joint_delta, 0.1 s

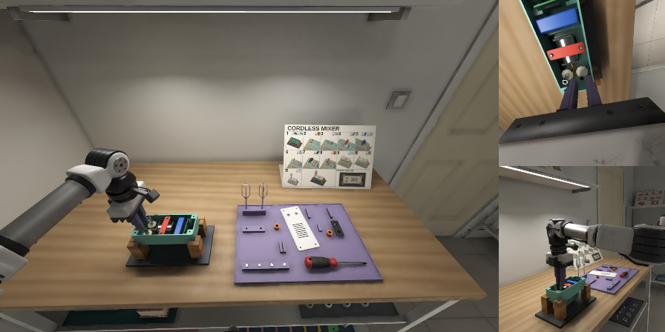R joints -79 95 84 105 83 94 76, 679 212 156, 0 0 -100, -97 23 0, 16. Torso joints 681. Base. Camera 255 -21 637, 78 -19 -60, -24 -97 0

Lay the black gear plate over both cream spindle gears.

R503502498503497501489524
